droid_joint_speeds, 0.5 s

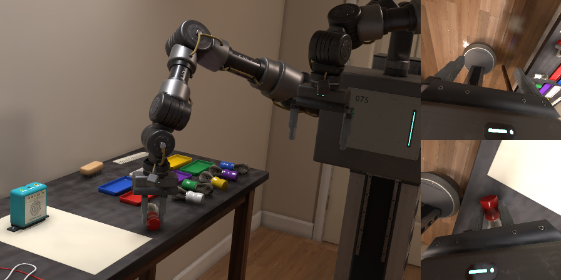R joints -59 139 22 94 -42 20 98, 525 -463 29, 0 0 -100, 64 -77 0, 32. L joints 142 -14 -116 83 -54 54 -167, 450 -87 301, 0 0 -100, 0 -100 0, 110. Torso joints 651. Camera 1731 254 622, -87 -42 -26, -45 89 9

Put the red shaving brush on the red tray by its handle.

[0.38, -0.18, -0.11, 0.15, -0.22, 0.07, 0.13, 1.00, 0.00, -0.01, -0.01, -0.01, 0.00, 0.01, 0.00, 0.00, 0.000]
